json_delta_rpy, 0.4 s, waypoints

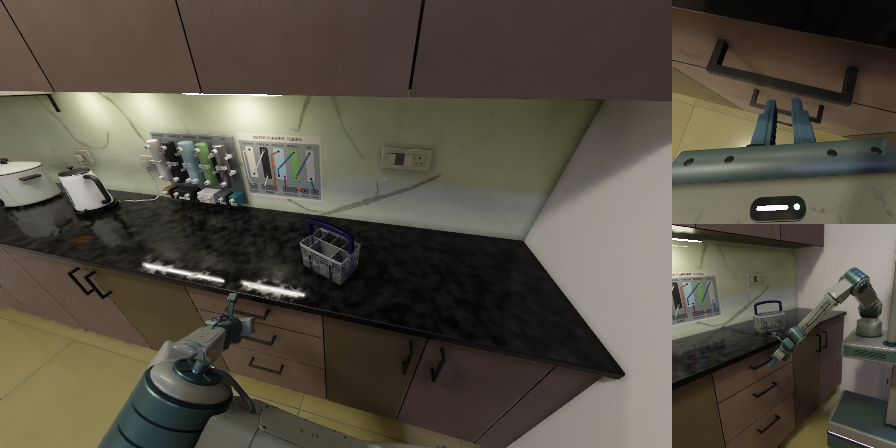R 461 503 760, 65 11 -75, 16 -99 0, 16. Base. Camera 13 156 1469, 84 6 -54, 7 -100 0

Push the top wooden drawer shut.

{"arm": {"position": {"x": 5.5, "y": -1.2, "z": -0.3}}, "base": {"forward": 0.1, "left": 0.0, "turn_left": 0.0}}
